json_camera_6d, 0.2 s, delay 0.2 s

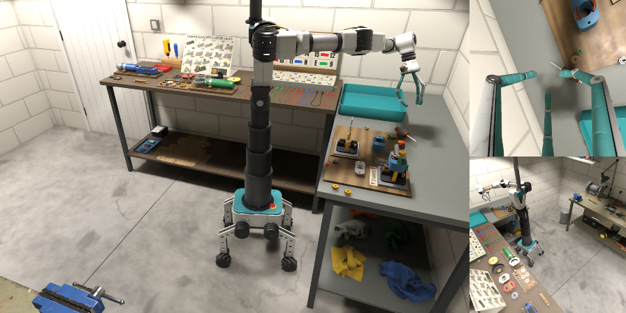R 868 -258 1490, 22 97 15, -18 -11 98, 56, tips 0 -35 199, 30 17 200, -30 18 199. Base. Camera 1658, -2 -84 -54
{"arm": {"position": [0.868, -0.258, 1.490], "rotation": [-0.960, 0.236, -0.147, -0.177, -0.108, 0.978], "gripper": 0.056, "thumb": [0.000, -0.035, 0.199], "index": [0.030, 0.017, 0.200], "middle": [-0.030, 0.018, 0.199]}, "base": [0.000, 0.000, 0.000]}

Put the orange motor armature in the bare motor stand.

{"arm": {"position": [0.869, -0.230, 1.509], "rotation": [-0.960, 0.236, -0.148, -0.177, -0.107, 0.978], "gripper": 0.056, "thumb": [0.000, -0.035, 0.199], "index": [0.030, 0.017, 0.200], "middle": [-0.030, 0.018, 0.199]}, "base": [0.000, 0.000, 0.000]}
